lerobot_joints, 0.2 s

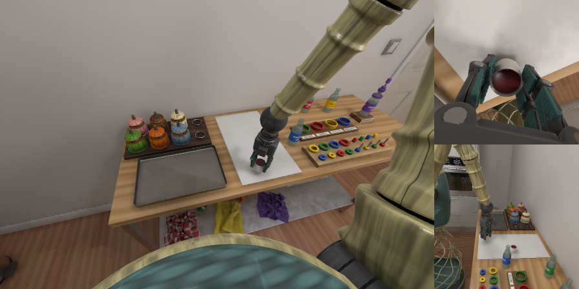R joints 153 20 -5 136 -48 -21 79, 498 -323 61, 0 1 -100, -74 -68 0, 42. Torso joints 649. Base. Head -16 45. Camera 128 -23 619, 67 -20 -71, -28 -96 0
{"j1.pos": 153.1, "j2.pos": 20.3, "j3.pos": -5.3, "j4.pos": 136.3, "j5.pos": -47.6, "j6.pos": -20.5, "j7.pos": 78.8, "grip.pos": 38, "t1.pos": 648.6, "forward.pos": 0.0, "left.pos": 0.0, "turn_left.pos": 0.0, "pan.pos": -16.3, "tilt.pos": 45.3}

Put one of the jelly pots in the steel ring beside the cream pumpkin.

{"j1.pos": 155.6, "j2.pos": 22.0, "j3.pos": -2.1, "j4.pos": 134.0, "j5.pos": -45.0, "j6.pos": -26.7, "j7.pos": 77.8, "grip.pos": 34, "t1.pos": 649.3, "forward.pos": 0.0, "left.pos": 0.0, "turn_left.pos": 0.0, "pan.pos": -16.3, "tilt.pos": 45.3}
